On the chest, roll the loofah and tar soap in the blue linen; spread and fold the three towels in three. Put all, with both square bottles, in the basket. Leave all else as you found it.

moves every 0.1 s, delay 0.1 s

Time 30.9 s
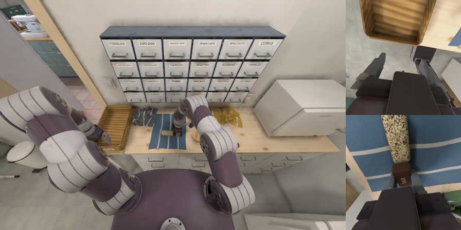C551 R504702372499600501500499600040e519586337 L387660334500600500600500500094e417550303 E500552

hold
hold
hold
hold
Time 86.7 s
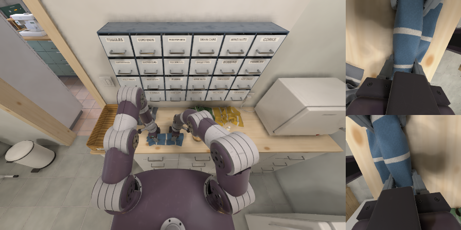C551 R494702363483598500500500600046e522592320 L465700362515599500501500400048e455578340 E500552

L500499499
hold
R500499499
R500499499500500500497
hold
R500500499501500500497
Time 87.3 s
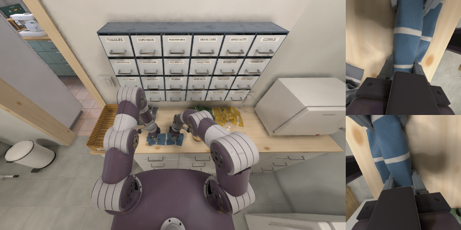C551 R494702363482598500500500600045e522592320 L465700362515599500501500400048e455577340 E500552

hold
hold
hold
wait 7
R501495499 L500496499
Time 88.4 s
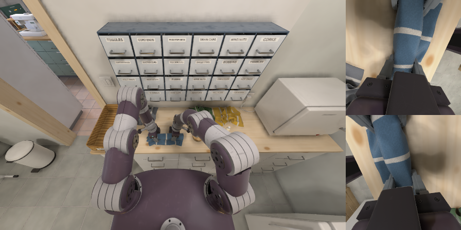C551 R494702363482598500500500600044e522592320 L465700362515599500501500400048e455577340 E500552

R501490500 L500491499
R500483501500500500497 L501484500
R500478501500500500497 L501478501
R500477502 L501477502e500482495
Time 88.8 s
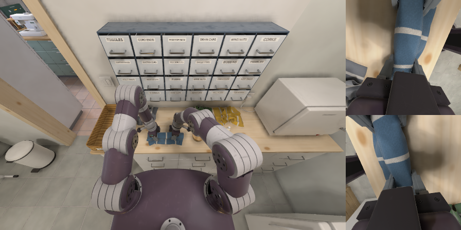C551 R494695363482598500500500600044e523588319 L465694362515599500501500400048e454572338 E500552

R500478503500500500497 L501479503500500500497
R500480505 L501481506
R501482507 L501482507500500500497
R501481511 L501482511
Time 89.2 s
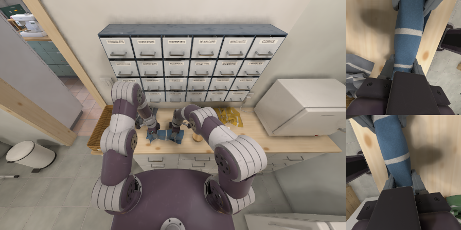C551 R494689366482598500500500600044e523584318 L466687365515599500501500400046e454568335 E500552

R500482513 L501483514500500500497
R500484516 L500484517
R500486518 L500486519
R500489515 L501490516
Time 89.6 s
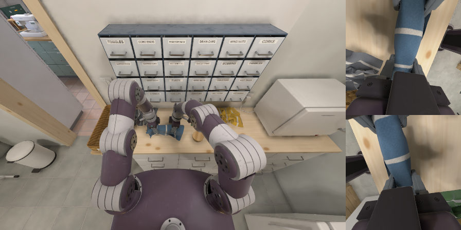C551 R494683372483598500500500600044e524583320 L466681371515599500501500400046e454566334 E500552

R501493509 L501493510
R501496504 L501496504
R500498500
hold
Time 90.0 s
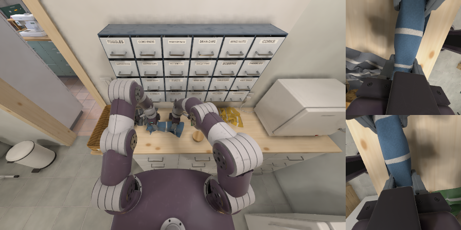C551 R494680376483598500500500600044e524583322 L466679375515599500501500400046e454566334 E500552

hold
hold
hold
hold
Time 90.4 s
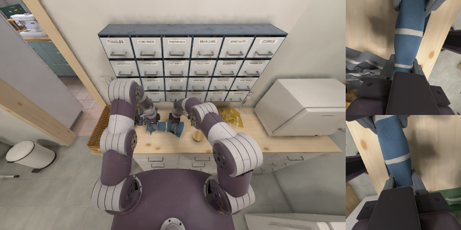C551 R494680376483598500500500600044e524583322 L466679375515599500501500400046e454566334 E500552

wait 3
R500499494 L500499495
R500499488 L500499489
R501499479 L500498480
R501499472 L501498473
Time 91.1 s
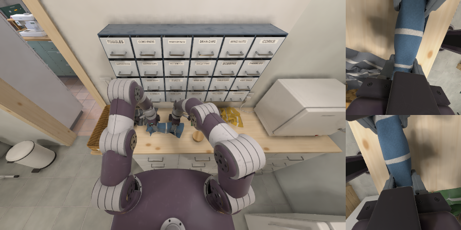C551 R494680371482598500500499600044e524581319 L466679370515599500501500400046e454564332 E500552

R500499470 L501499469
R500499470 L500499470
R500499470 L500499471
R500499470 L500499471
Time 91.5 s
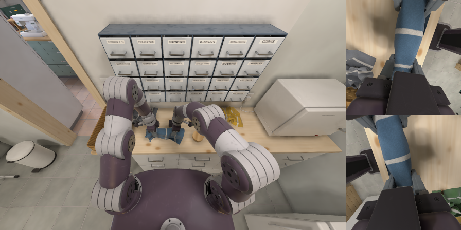C551 R494680358482598501500499600043e525575311 L466679358515599501501501400046e454559329 E500552

R500501468 L500501468
R500504466 L501504466
R500506467 L501506467499501500497
R500508470 L500508470499501501497
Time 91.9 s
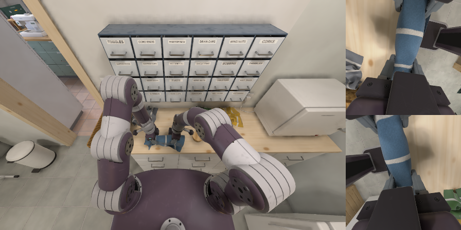C551 R494682345483598501500499600043e525572304 L466681345515599500501500400045e455557326 E500552

R500512478 L499512477
R500516485 L499516484
R500522491 L499523490
R501528495 L499529493
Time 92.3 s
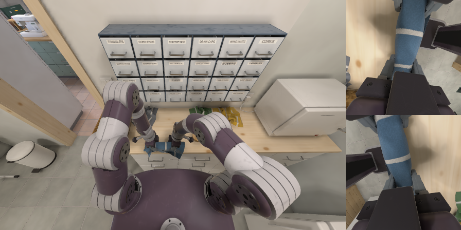C551 R494690338483598500500500600043e524576303 L466688338515599500501500400045e456564325 E500552

R500529498e492518516 L499529496e500517501
R500527499 L499527498
R501520500500500500500 L500521500
R501512500 L500512500
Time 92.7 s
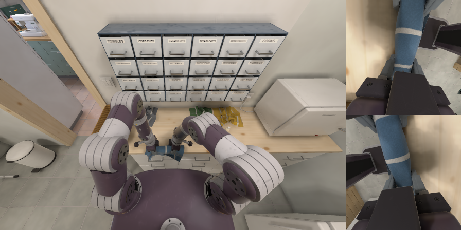C551 R494700337483599500500500600043e521581308 L466699337515599499501499400045e456573326 E500552

R501505499 L500504499
L500501499500499500497
hold
L500501499500500500500
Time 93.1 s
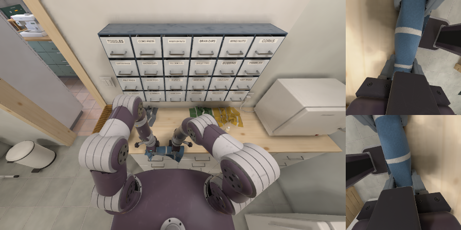C551 R494702338483598500500500600043e521584309 L466701338515599500501500400045e456576327 E500552

hold
hold
hold
hold
L500501499500500500519
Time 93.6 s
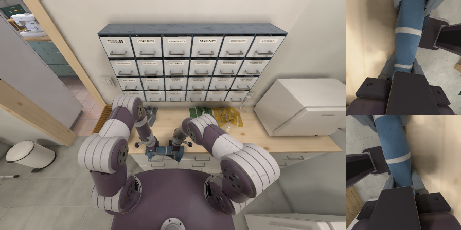C551 R494702338483598500500500600043e521584309 L466701338515599501501500400045e456576326 E500552

hold
hold
hold
L500499499500500500518
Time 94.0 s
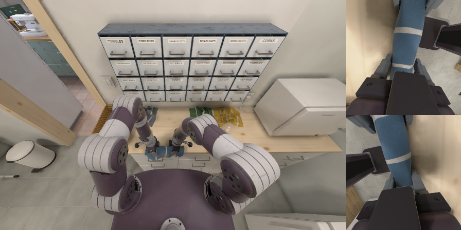C551 R494702338483598500500500600043e521584309 L466701337515599501501500400064e456576326 E500552

hold
hold
hold
hold
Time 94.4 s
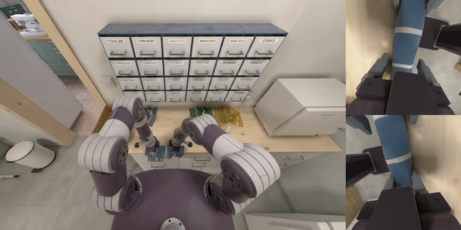C551 R494702338483598500500500600043e521584309 L466701337515599500501500400082e456576326 E500552

hold
hold
hold
hold
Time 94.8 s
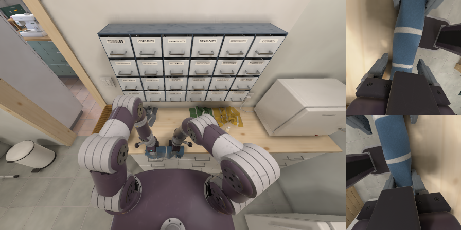C551 R494702338483598500500500600043e521584309 L466701337515599500501500400082e456576326 E500552

hold
hold
hold
hold
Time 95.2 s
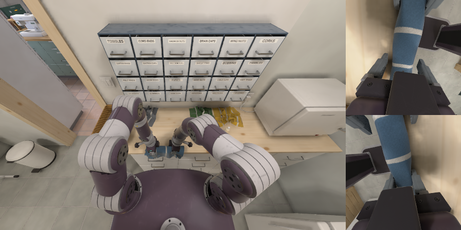C551 R494702338483598500500500600043e521584309 L466701337515599500501500400082e456576326 E500552

hold
hold
hold
hold
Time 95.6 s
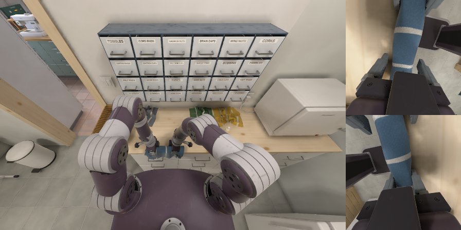C551 R494702338483598500500500600043e521584309 L466701337515599500501500400082e456576326 E500552

hold
hold
hold
R500500499500500500497 L501499499500500500497
hold
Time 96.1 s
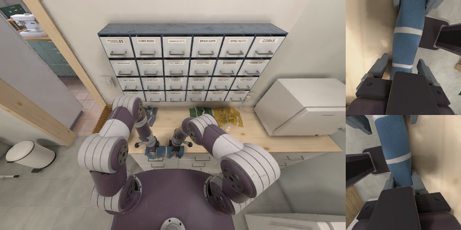C551 R494702338483598500500500600043e521584309 L466701337515599500501500400082e456576326 E500552

L500499499500500500497
hold
L500500499500500500497
hold
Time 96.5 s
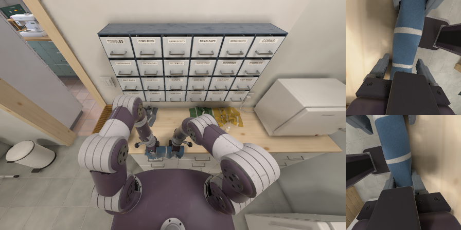C551 R494702338482598500500500600043e521584309 L466701337515599500501500400073e456576326 E500552

L500499499500500500497
hold
L500499499500500500497
hold
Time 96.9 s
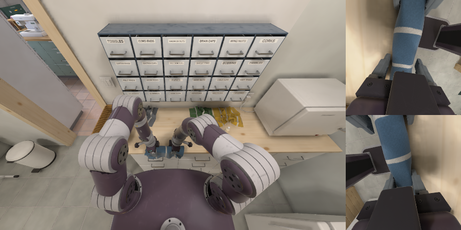C551 R494702338482598500500500600043e521584309 L465701337515599500501500400067e455576326 E500552

L501500499500500500497
hold
L500499499500500500497
hold
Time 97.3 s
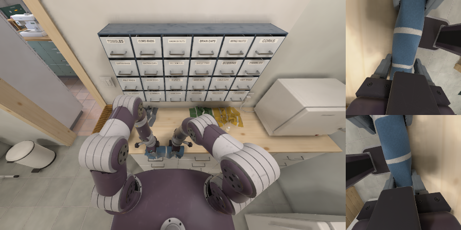C551 R494702338483598500500500600043e521584309 L466701337515599500501500400061e456576326 E500552

L500499499500500500497
hold
L500500499500500500497
hold
